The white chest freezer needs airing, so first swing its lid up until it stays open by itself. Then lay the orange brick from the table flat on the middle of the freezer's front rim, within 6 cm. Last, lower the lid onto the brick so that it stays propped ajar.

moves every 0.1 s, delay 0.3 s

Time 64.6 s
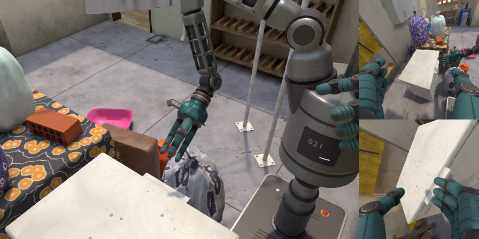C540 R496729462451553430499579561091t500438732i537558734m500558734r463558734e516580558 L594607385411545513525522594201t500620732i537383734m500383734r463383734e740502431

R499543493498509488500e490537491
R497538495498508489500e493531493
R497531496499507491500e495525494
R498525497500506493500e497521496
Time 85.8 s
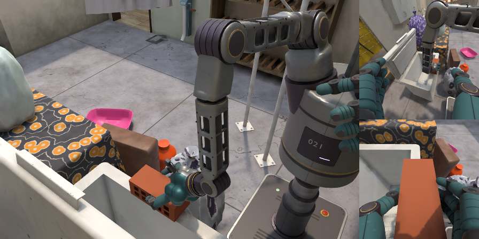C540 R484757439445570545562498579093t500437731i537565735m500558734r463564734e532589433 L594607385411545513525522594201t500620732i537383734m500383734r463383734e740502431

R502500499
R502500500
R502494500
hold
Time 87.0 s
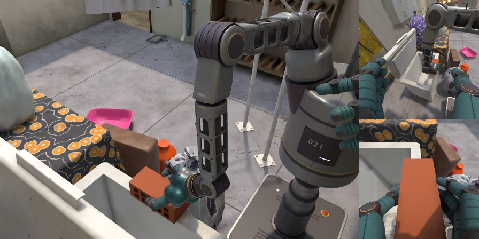C540 R484758438445570545561498579093t500437731i537564735m500558734r463564734e532590433 L594607385411545513525522594201t500620732i537383734m500383734r463383734e740502431

Rt500499500i500501500m500501500r500501500
Rt500499500i500502500m500502500r500502500
Rt500497500i500503500m500504500r500503500
Rt500490500i500509500m500512500r500509500
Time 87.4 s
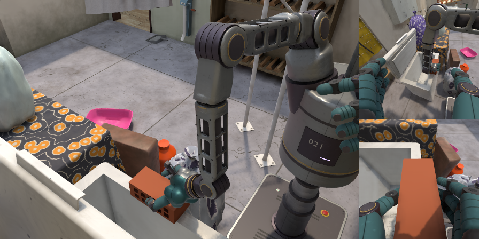C540 R484759438444570545561498579097t500434731i537566735m500559734r463566735e532591433 L594607385411544513525522594201t500620732i537383734m500383734r463383734e740502431

Rt500483500i500513500m500517500r500513500
Rt500484500i500513500m500517500r500513500
Rt500490500i500507500r500507500
Rt500496500i500502500r500502500
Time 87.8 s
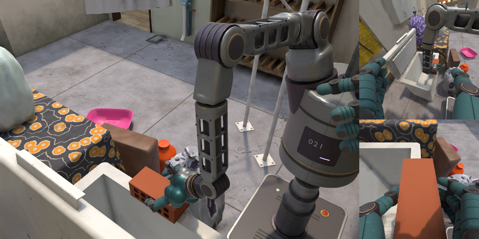C540 R484759439444570545561499579116t500426732i537575735m500570735r463575735e532591433 L594607385411545513525522594201t500620732i537383734m500383734r463383734e740502431

R501497500t500499500
R503491499
R505482498499500499500
R507471496498500499500
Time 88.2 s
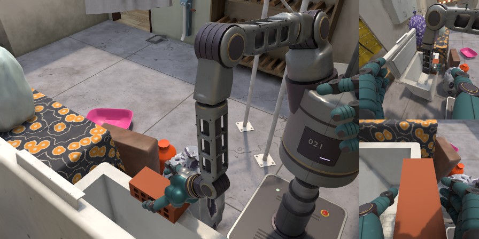C540 R484759438444570545561499579135t500417732i537581735m500580735r463581735e532591433 L594607385411545513525522594201t500620732i537383734m500383734r463383734e740502431

R508463495498500499500
R506455493497499499500
R501449493496499499500
R491446495495499499500
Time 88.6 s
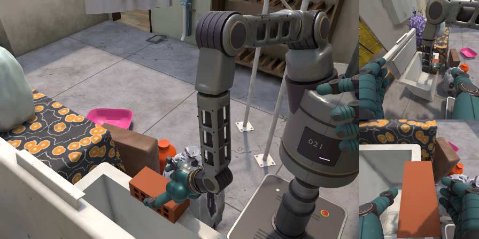C540 R487748436445572542561500580136t500417732i537581735m500581735r463581735e533580435 L594607385411544513525522594201t500620732i537383734m500383734r463383734e740502431

R481448497494499498500
R471451500492499497500
R465454501491499497500
R462456503490498497500
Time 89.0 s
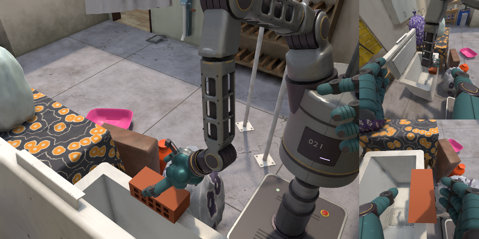C540 R484727433444576534558506581136t500417732i537581735m500581735r463581735e535558447 L594607385411544514526522594201t500620732i537383734m500383734r463383734e740502431

R462456502490498497500
R463455502490498497500
R464454501489497498500
R464455501489497498500
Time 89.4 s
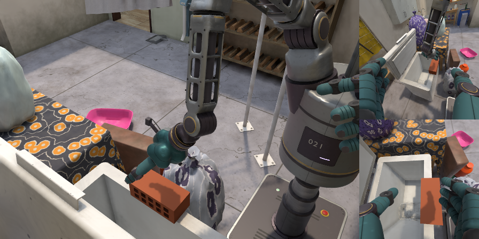C540 R468709433447582521556515582136t500417732i537581735m500581735r463581735e535541468 L594607385411544514525522594201t500620732i537383734m500383734r463383734e740502431

R463456501489497498500
R463456501489497498500
R463456502489497498500
R464455501489497498500
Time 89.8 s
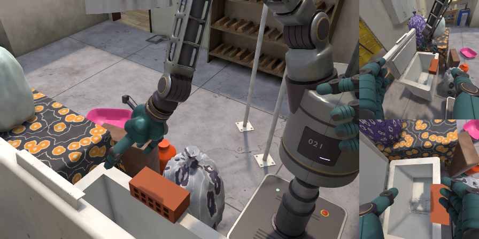C540 R453690433450586506553525581136t500417732i537581735m500581735r463581735e538530487 L594607385411544514525522594201t500620732i537383734m500383734r463383734e740502431

R464456501489497498500
R464456501489497498500
R463456501489497498500
R463457499489497498500
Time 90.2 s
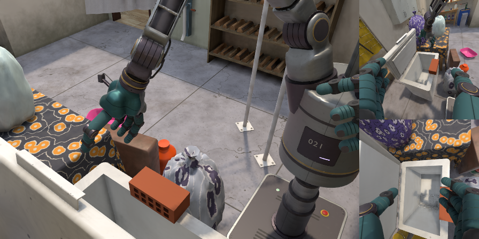C540 R437672433453588491551535578136t500417732i537581735m500581735r463581735e540525502 L594607385411544513525522594201t500620732i537383734m500383734r463383734e740502431

R463459496489497498500
R462461491489497498500
R462463485489497498500e475528520
R462468478489497498500e470536515
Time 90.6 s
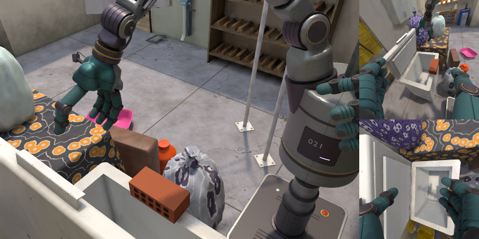C540 R421654432458588477550544575136t500417732i537581735m500581735r463581735e536528515 L594607385411544513525522594201t500620732i537383734m500383734r463383734e740502431

R462474472489497499500e467542507
R465480464490498500500e468543493
R467487459492498500500e469547482
R470498455493499501500e470550474
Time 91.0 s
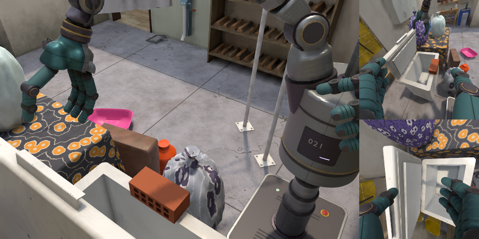C540 R404640423463585463549551570136t500417732i537581735m500581735r463581735e525542520 L594607385411544513525522594201t500620732i537383734m500383734r463383734e740502431

R471510458493500502500e474548470
R478526466495500502500
R485537477
R492540486498501503500
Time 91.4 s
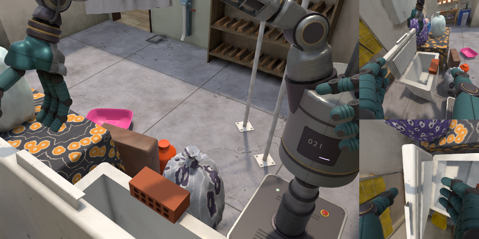C540 R390638406467583455549556567136t500417732i537581735m500581735r463581735e512563508 L594607385411545513525522594201t500620732i537383734m500383734r463383734e740502431

R496535491
R498528495
R500522495
R501513496
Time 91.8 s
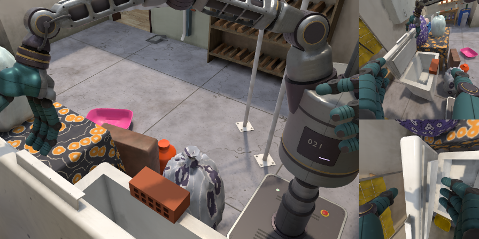C540 R384653399466581453548558566136t500417732i537581735m500581735r463581735e507575502 L594607385411545513525522594201t500620732i537383734m500383734r463383734e740502432

hold
hold
hold
R503498501
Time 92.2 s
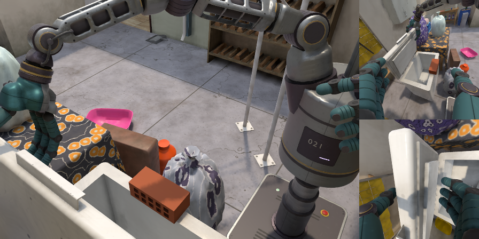C540 R383660397465581453548559565136t500417732i537581735m500581735r463581735e506578501 L594607385411545513525522594201t500620732i537383734m500383734r463383734e740502431

hold
R505499503t500506500i500496499m500495500r500496499
R510500509499500500500t500512500i500490499m500489500r500490499
R515501516498500501500t500501500i500489500m500488500r500489500
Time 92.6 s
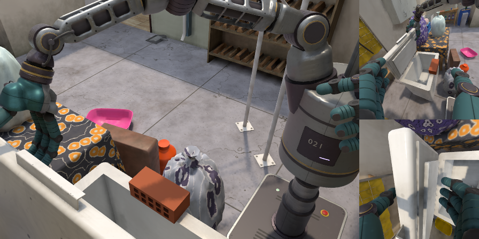C540 R384660397465581453548559565136t500417732i537581735m500581735r463581735e507578501 L594607385411545513525522594201t500620732i537383734m500383734r463383734e740502431

R519504525498500501500t500499500i500488500m500488500r500487500
R523506531498499501500i500488500m500488500r500488500
R527508535497499501500i500488500m500488500r500488500
R529511539497499501500i500488500m500489500r500489500e512482543
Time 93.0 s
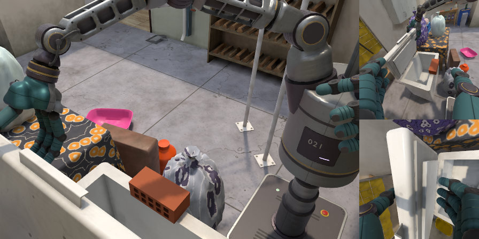C540 R388661402463579452548561564126t500414731i537570735m500568735r463569734e508572511 L594607385412545513525522594201t500620732i537383734m500383734r463383734e740502431

R532514543497499501500t500514501i500501500m500501500r500499500e513484544
R534518544497499501500t500524501i500499500m500499500r500499500e513489546
R534523546496499501500t500533500i500495499m500495499r500495499e513495547
R534528545496498501500t500532499i500492499m500492499r500492499e511505549
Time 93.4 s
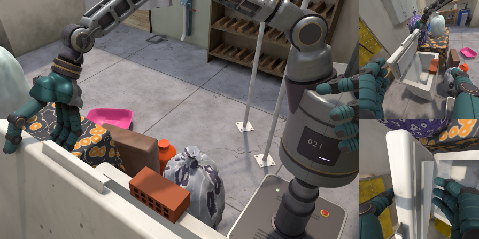C540 R398665416460576449545565561117t500411731i537557735m500557735r463557734e515561529 L594607385412545514526522594201t500620732i537383734m500383734r463383734e740502431

R533532544496498500500t500530497i500488498m500487498r500488498e509515550
R531534541497499500500t500527496i500486498m500486498r500486498e508518547
R530537539497499500500t500524496i500485499m500485499r500486499e507521543
R529539537497499501500t500500501i500507502m500509502r500508502e505525540
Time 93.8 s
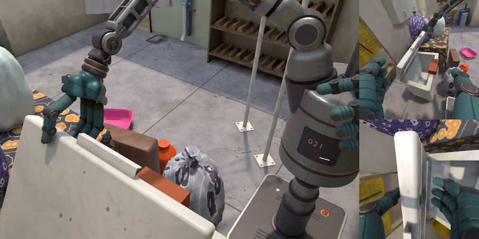C540 R411676434458572445543570558085t500437732i537551733m500550733r463550733e521558547 L594607385411544514526522594201t500620732i537383734m500383734r463383734e740502431

R528542535496499501500t500495502e504532540
R526543533496499501500t500492503e504535538
R524546530497499501500
R522549528497499500500i500502500
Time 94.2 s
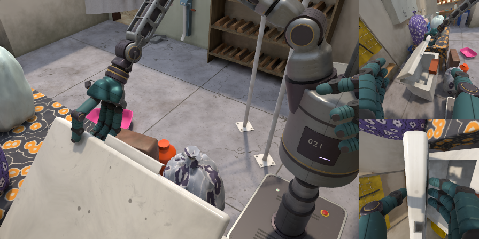C540 R424693450455567441540574554082t500441732i537551734m500551735r463551734e525565563 L594607385412545514526522594201t500620732i537383734m500383734r463383734e740502431

R520550526497499500500t500506500
R518547523497500501500t500508499
R516543519497500501500t500509499
R514539515498500501500t500509499
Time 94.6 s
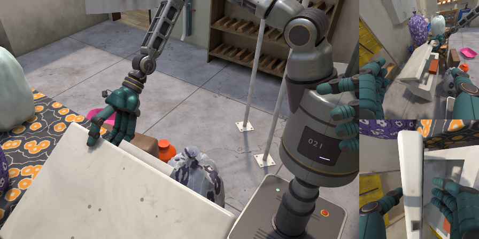C540 R431710460454563438537577551089t500437733i537553734m500553735r463553734e527582577 L594607385411545513525522594201t500620732i537383734m500383734r463383734e740502431

R512534513499500501500t500509499
R510530510499500500500t500508499e506537513
R508525509499500500500t500507499e509536515
R507521507e508530512
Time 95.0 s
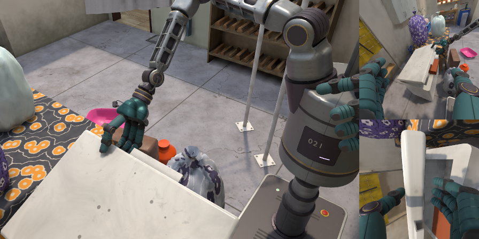C540 R436727467452559435535580548083t500442732i537554734m500554735r463553734e530600587 L594607385411545513525522594201t500620732i537383734m500383734r463383734e740502431

R505516505500500501500e505523506 Le499499499
R505514504499501500500e503519503
R505512505t500502499e504515504
R503508504500500500500e504513504
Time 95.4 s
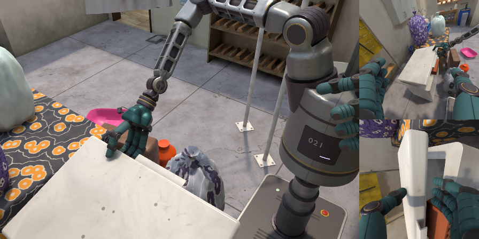C540 R438736469452558434534581547079t500446732i537554734m500554735r463553734e534613592 L594607385411545513525522594201t500620732i537383734m500383734r463383734e739501430

R503508503e503512502 Le499500499
R503507503t500502500
hold
Rt500506500
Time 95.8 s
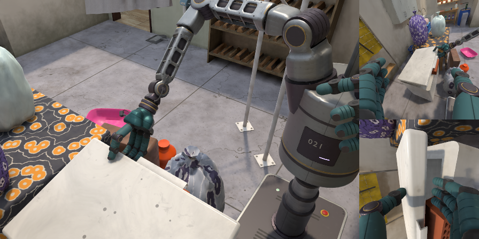C540 R439740470452557434534582546083t500442731i537554734m500554735r463553734e536619595 L594607385412545513525522594201t500620732i537383734m500383734r463383734e740503431

R502503501t500507500
Rt500508500
R502499501t500501500i500507500m500507500r500507500
R502493502501500499500t500494500i500513500m500513500r500513500
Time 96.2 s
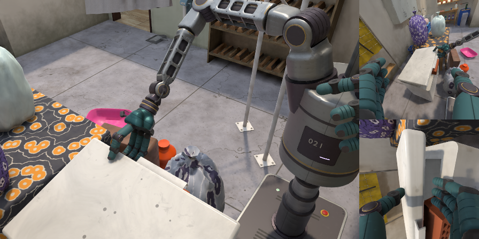C540 R439740471451556433533583545085t500440732i537554734m500554735r463553734e537621595 L594607385411545513525522594201t500620732i537383734m500383734r463383734e739502431

R506488507t500486500i500517500m500517500r500517500
R512484516t500478500i500518500m500518500r500518500
R519485525t500481500i500515500m500515500r500515500
R524486530
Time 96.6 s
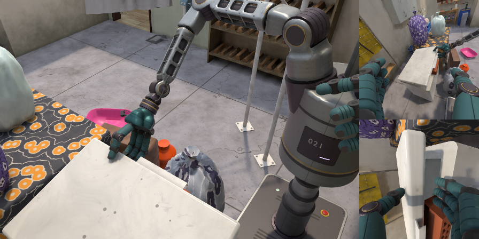C540 R440739472451557434534582546102t500435732i537565735m500565735r463565735e538617596 L593607385412545513525522594201t500620732i537383734m500383734r463383734e740502431

R526485532t500495500
R526481531r500502500
R521475526
R515470517
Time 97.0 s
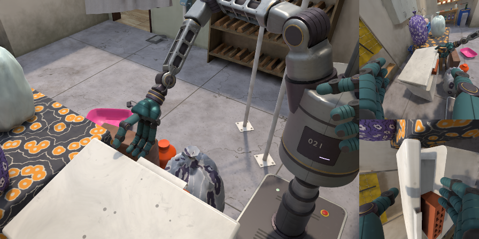C540 R450732486451558435535581547134t500417732i537580735m500580735r463579735e549612606 L594607385411544513525522594201t500620732i537383734m500383734r463383734e740502431

R510468510
R508470506e525499514
R506473505e521502511
R505477504e518504510 Le500499500
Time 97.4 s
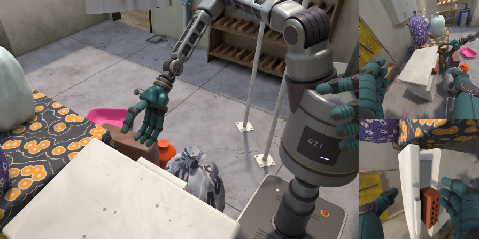C540 R455722493451558435535581547134t500417732i537580735m500580735r463580735e563608615 L594607385411545513525522594201t500620732i537383734m500383734r463383734e739502430

R503483502
R502491501
hold
hold
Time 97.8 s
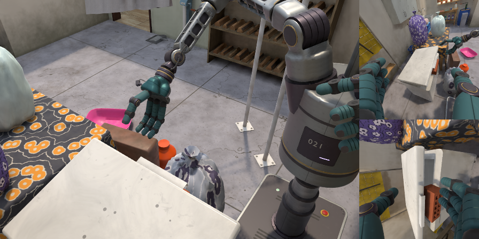C540 R457713496452558435535581547135t500417732i537580735m500580735r463580735e569603617 L594606385411544513525522594201t500620732i537383734m500383734r463383734e739502431

hold
hold
hold
R501499500
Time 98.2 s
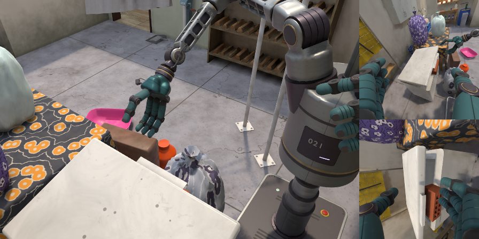C540 R457713496452558434534582546135t500417732i537580735m500580735r463580735e570605618 L594607385411545513525522594201t500620732i537383734m500383734r463383734e740502431

R501501501
R502501501
hold
R502498500
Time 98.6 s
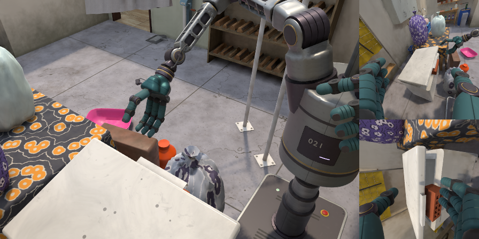C540 R457713496452558434534582546135t500417732i537580735m500580735r463580735e570607618 L594607385411545513525522594201t500620732i537383734m500383734r463383734e739502431

hold
hold
R501498500
hold
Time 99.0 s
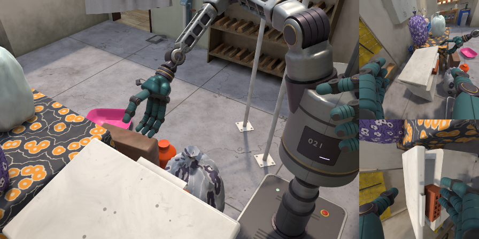C540 R457714496452557434534582546135t500417732i537580735m500580735r463580735e571607618 L594607385411545513525522594201t500620732i537383734m500383734r463383734e739502431

hold
hold
hold
hold
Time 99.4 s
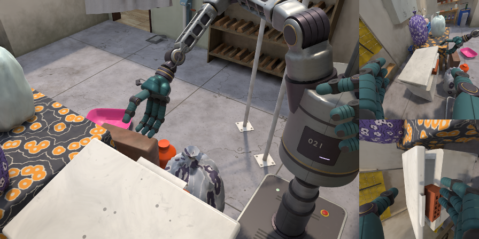C540 R457714496452557434534582546135t500417732i537580735m500580735r463580735e570607618 L594607385411545513525522594201t500620732i537383734m500383734r463383734e739502431

hold
hold
hold
hold
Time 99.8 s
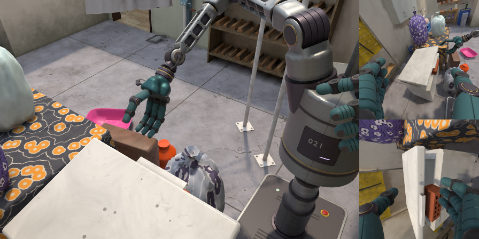C540 R457714496452557434534582546135t500417732i537580735m500580735r463580735e570607618 L594607385411545513525522594201t500620732i537383734m500383734r463383734e739502431

done
